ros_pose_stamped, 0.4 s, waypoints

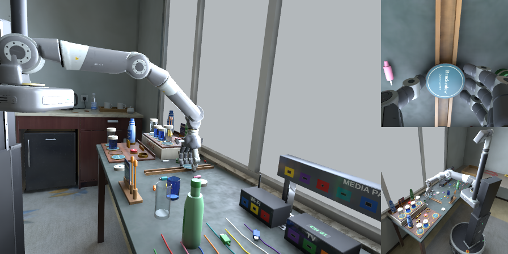R 675 376 30, -1 2 -100, -43 90 2, 76, tips 0 -49 176, 30 45 178, 0 50 178, -30 45 178. Base. Camera 628 -779 421, 3 99 -15, 100 -2 8
pose: {position: {x: 0.6750, y: 0.3756, z: 0.0300}, orientation: {x: 0.220, y: -0.975, z: -0.011, w: 0.003}}
gripper: {position: 0.0758}
thumb: {thumb_x: 0.0000, thumb_y: -0.0488, thumb_z: 0.1759}
index: {index_x: 0.0303, index_y: 0.0447, index_z: 0.1780}
middle: {middle_x: 0.0000, middle_y: 0.0503, middle_z: 0.1784}
ring: {ring_x: -0.0303, ring_y: 0.0446, ring_z: 0.1782}
base: {forward: 0.0000, left: 0.0000, turn_left: 0.000}

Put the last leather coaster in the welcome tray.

pose: {position: {x: 0.6387, y: 0.3779, z: 0.0540}, orientation: {x: 0.160, y: -0.987, z: -0.011, w: 0.002}}
gripper: {position: 0.0611}
thumb: {thumb_x: 0.0000, thumb_y: -0.0433, thumb_z: 0.1759}
index: {index_x: 0.0303, index_y: 0.0436, index_z: 0.1780}
middle: {middle_x: 0.0000, middle_y: 0.0419, middle_z: 0.1780}
ring: {ring_x: -0.0303, ring_y: 0.0440, ring_z: 0.1782}
base: {forward: -0.0001, left: 0.0000, turn_left: 0.000}
